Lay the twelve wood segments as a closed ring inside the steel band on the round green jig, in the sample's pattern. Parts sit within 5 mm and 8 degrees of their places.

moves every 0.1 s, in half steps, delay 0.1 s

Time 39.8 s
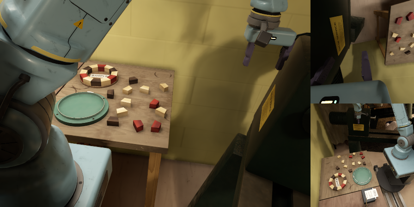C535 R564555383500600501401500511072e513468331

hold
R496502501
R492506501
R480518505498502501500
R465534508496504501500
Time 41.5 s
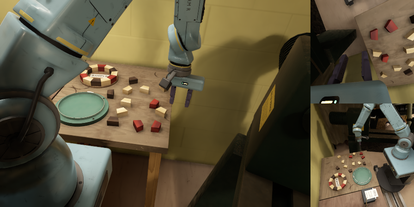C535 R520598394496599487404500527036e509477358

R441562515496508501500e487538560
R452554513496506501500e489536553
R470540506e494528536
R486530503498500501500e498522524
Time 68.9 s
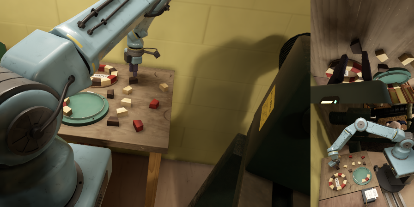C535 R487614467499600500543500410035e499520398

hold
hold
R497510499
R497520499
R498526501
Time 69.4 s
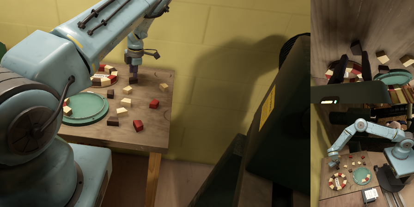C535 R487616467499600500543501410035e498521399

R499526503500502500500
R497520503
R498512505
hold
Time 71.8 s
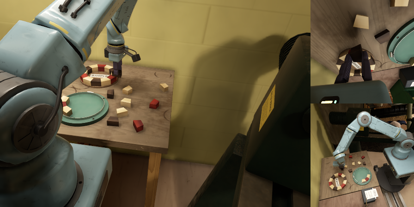C535 R467607454499600500465500406024e488502396

R445500464500570500500
R445500464500568500500
R447500466498568501500
R447500466498570501500
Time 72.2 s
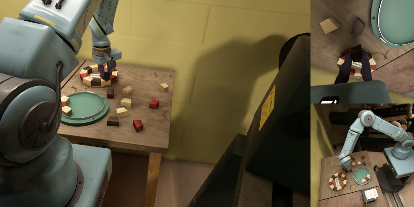C535 R456607446500600501424500435024e477495396

R447500466500570500500
R450500467500568500500
R450500467500568500500
R450500467499570498500
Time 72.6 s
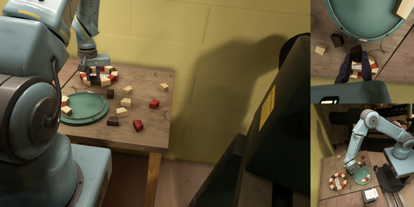C535 R444608439499600500402500481024e464490395

R452500466499568498500
R454500467500568500500
R457500469500564500500
R463504475498552501500
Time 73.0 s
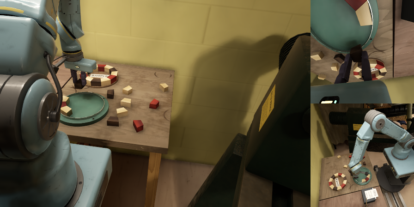C535 R434608432500600500405500532024e449486393

R474510482500538500500
R488514490500522500500
R494516494500510500500
R497514499
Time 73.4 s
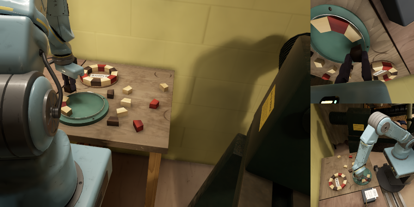C535 R428609427500600500419500558024e441486392

hold
R500502500
hold
hold
R500508500
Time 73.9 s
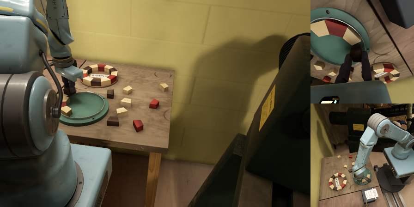C535 R428611427500600500420500560024e440487393

R500518500
R498522501
R497522499501500502500
R497520497
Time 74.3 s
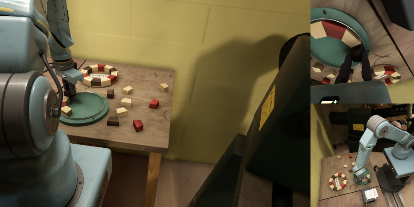C535 R428614427500600500420500559024e440490394

R496514499
R496510499
R498508501
hold
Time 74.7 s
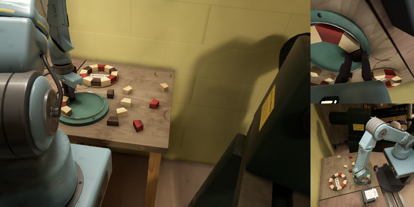C535 R427618427500600500420500559024e439492396

R500502500
hold
hold
R500502500500500500511
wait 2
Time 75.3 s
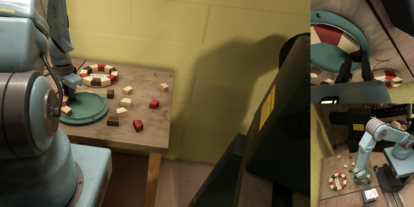C535 R427618427500600500420500559025e439493396

hold
hold
hold
R498490501
R499480503
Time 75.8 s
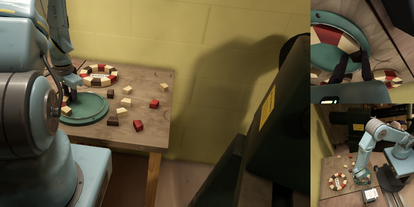C535 R427618427500600500420500559035e439493396

R503468503e517478488
R513464506
R531472515
R549488523
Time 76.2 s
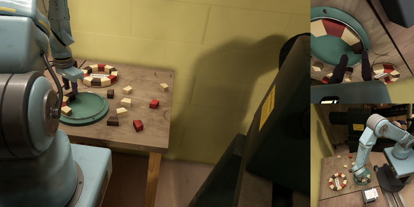C535 R428612428500600500420500559035e442488394

R572498534
R584500538
R587502541
R589500542
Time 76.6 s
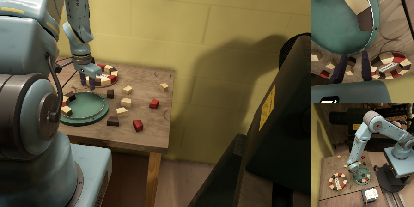C535 R444611436500600500420500560035e453489395

R589500542
R592500544500502500500
R587502541
R582502539
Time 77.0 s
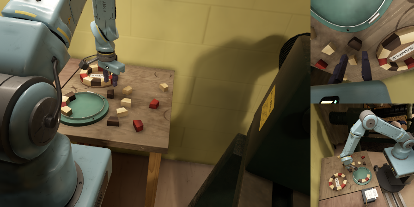C535 R464611445499600500420500560035e467493397

R566506531
R549512525
R531518515
R513518506
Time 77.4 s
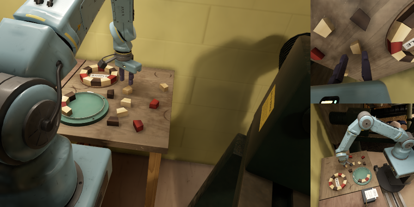C535 R477613451499600500420499560035e477499398

R503514501
R500508500
hold
hold
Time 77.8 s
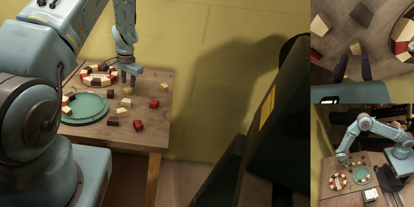C535 R478615451499600500420500560035e478502399

R497510499
R499520498
R499526498
R502526499500502500500
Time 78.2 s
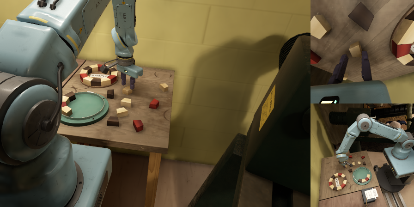C535 R478618451499600500420500560035e478503400

R502520499
R503512497
hold
R502502499
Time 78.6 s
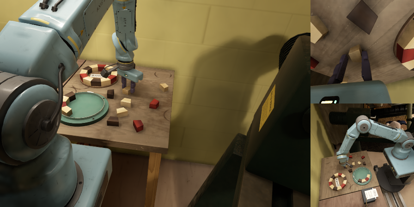C535 R478622451499600500421500561035e478506401

hold
R500500500500500500465
hold
hold
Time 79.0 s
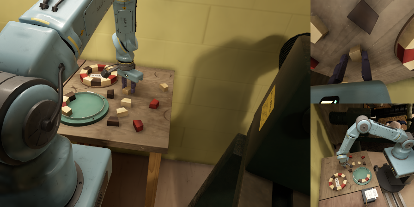C535 R478622451499600500421500561033e478506401

hold
hold
hold
hold
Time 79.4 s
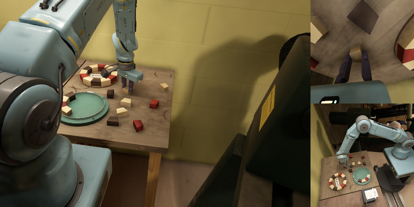C535 R478622451499600500421500561024e478506401

hold
R495492498
R487482494500504500500
R468462488500512500500e480462486
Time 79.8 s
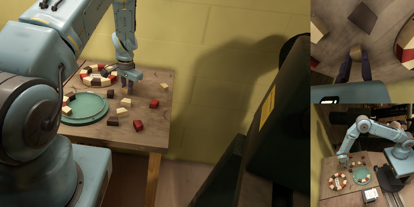C535 R478621450499600500421500561024e478505401

R446444481500518500500e465444479
R425442469500524500500
R413454465500530500500
R408474463500532500500
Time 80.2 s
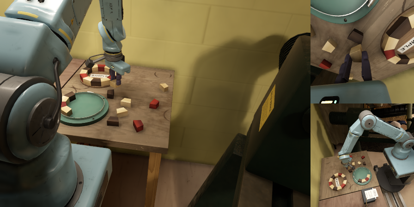C535 R465610445499600500431499573024e470495397

R408492463498530501500
R408500463498530501500
R413500463500530500500
R432504471500524500500
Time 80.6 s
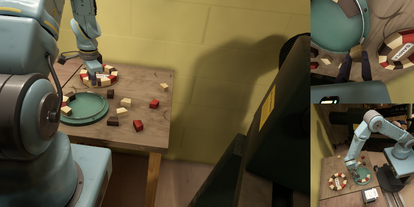C535 R445608437500600500450500587024e453488395

R450508480500518500500
R470514487500510500500
R487514494
R497512499
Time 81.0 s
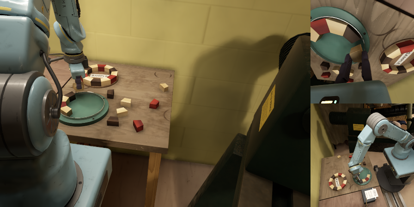C535 R435610433500600500460500592024e443488394

R500506500500500500500
hold
hold
R501510502
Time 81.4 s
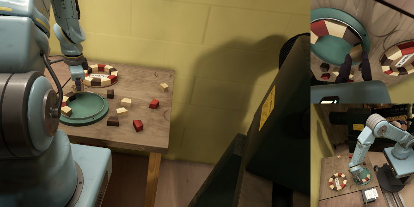C535 R435611433500600500460500592024e442489394

R501518502
R500524500
R497522499
R496520499
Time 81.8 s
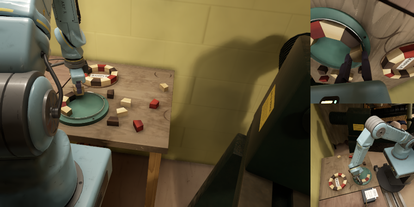C535 R435615433500600500460500592024e442491396

R494514500
R496510501
R499508503
hold
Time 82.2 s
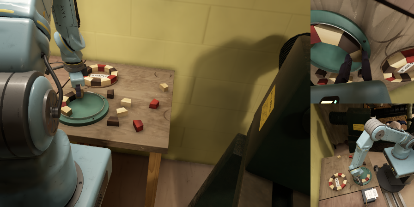C535 R434618433500600500460500592024e441494398

hold
R500500500
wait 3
R500500500500500500511
hold
hold
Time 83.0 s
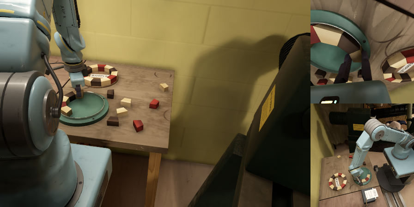C535 R434618433500600500460500592030e441494398

hold
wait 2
R499492503
R499484503
R501470502
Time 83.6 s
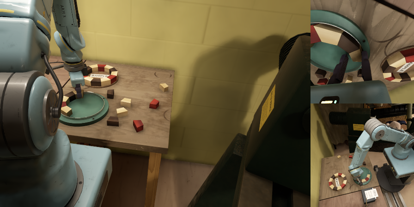C535 R434617434500600500460500592035e441494397

R502462499498502501500
R512472492499504503500
R525488480498508505500
R547498464496514508500
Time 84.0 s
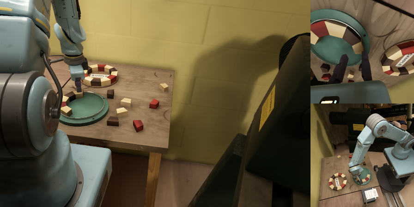C535 R436611433498600500462500593035e443489394

R563500452498520511500
R572500447497524514500
R579500442497524514500
R580500439497524514500
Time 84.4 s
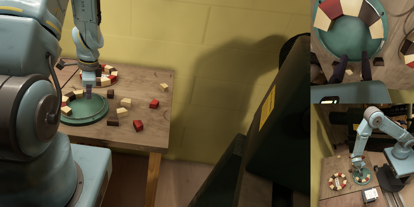C535 R450611422490599498477500597035e458486392

R580500438497526514500
R577500441497526514500
R573500444498522513500
R562506452500518513500
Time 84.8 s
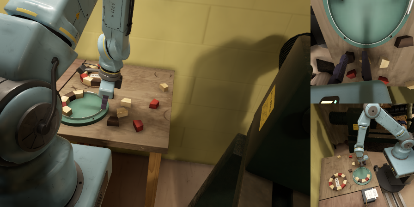C535 R467611409479598499495500600035e481484386

R543512466499514509500
R523516481499508504500
R510518492
R504514499
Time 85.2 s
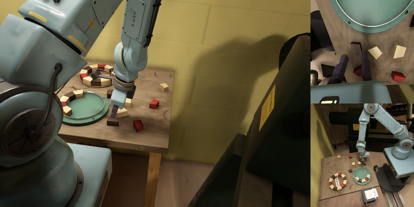C535 R475614403474597501504500600035e497486380

R503508501
hold
hold
R498500501
hold
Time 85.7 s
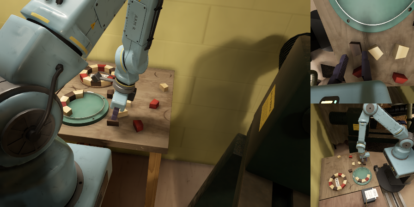C535 R475615403474597501504500600035e498488380

R500502500
R497510499
R496518499500502500500
R493522498
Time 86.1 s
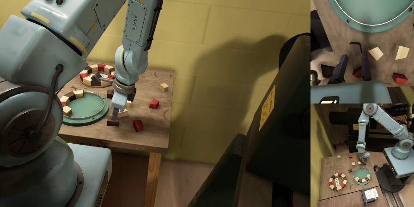C535 R475616403474597501504500600035e498489381

R493524498
R495518498
R496512495
hold
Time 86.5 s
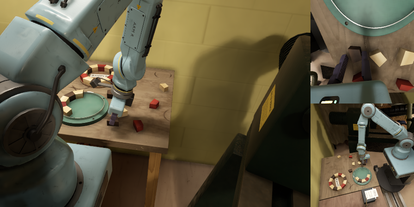C535 R474621403474597501505500600035e499493384

hold
hold
R500500500500500500465
hold
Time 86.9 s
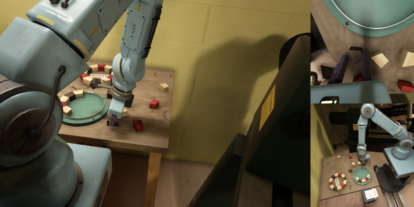C535 R473621402474597501505500600035e499493384

hold
hold
hold
hold
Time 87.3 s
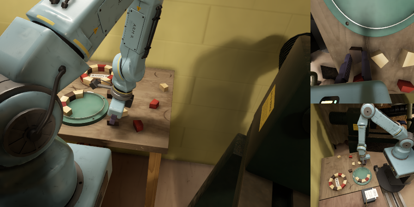C535 R473621402474597501505500600024e499493384

hold
hold
R500492500
R496482501
R484460502
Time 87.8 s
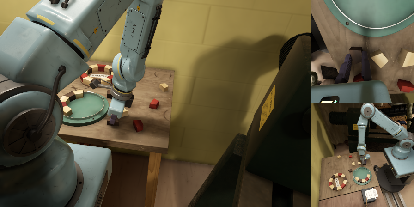C535 R473621402474597501505500600024e499493384

R465444502500502500500
R437446503500504500500
R415458505500504500500
R405476506500506500500
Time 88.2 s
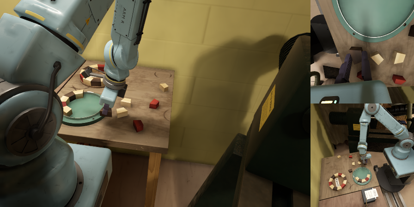C535 R466611403474597502506500600024e491483381

R402492505500506500500
R417504506500504500500
R440508504500504500500
R467510501
